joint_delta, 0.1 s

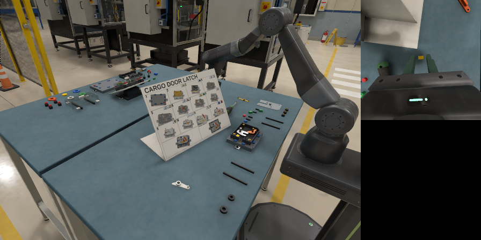R joints 7 53 62 26 71 -108, 652 -42 59, -1 42 -91, 100 1 -1, 29. Torso joints 487. Base. Camera 141 887 553, 51 -69 -52, -80 -60 2

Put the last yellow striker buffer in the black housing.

R499507506504485493500 B500500500
